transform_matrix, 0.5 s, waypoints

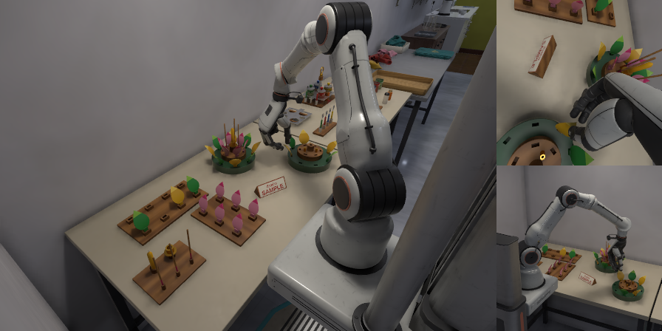R 507 -362 104, -24 -42 -88, 52 71 -48, 14, tips 21 48 176, 34 84 177, 9 84 177, -14 57 94, -31 55 84. Base. Camera -41 508 698, 53 -62 -57, -76 -65 -1
matrix: -0.822 0.516 -0.241 0.507 0.567 0.711 -0.415 -0.362 -0.043 -0.478 -0.877 0.104; gripper: 0.014; thumb: 0.021 0.048 0.176; index: 0.034 0.084 0.177; middle: 0.009 0.084 0.177; ring: -0.014 0.057 0.094; little: -0.031 0.055 0.084
base: 0.000 0.000 0.000

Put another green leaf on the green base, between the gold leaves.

matrix: -0.768 0.584 -0.263 0.516 0.636 0.648 -0.418 -0.296 -0.074 -0.489 -0.869 0.174; gripper: 0.020; thumb: 0.021 0.045 0.176; index: 0.034 0.087 0.178; middle: 0.009 0.087 0.178; little: -0.030 0.056 0.084
